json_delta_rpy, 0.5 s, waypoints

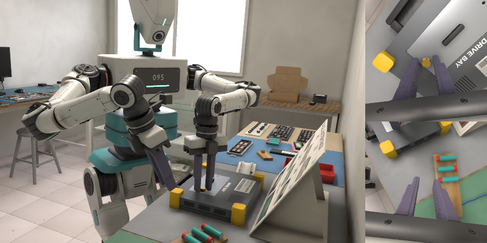R 541 -216 150, 5 42 -91, 99 -12 0, 28. L 459 -21 58, 0 0 -100, 19 98 0, 28. Base. Camera 1172 -663 492, -77 59 -23, 60 80 5

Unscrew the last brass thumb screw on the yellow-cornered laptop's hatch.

{"left": {"position": {"x": 0.1, "y": 0.2, "z": -0.3}, "rotation": {"roll": -0.1, "pitch": 0.0, "yaw": -47.9}, "grip": 0.10}}
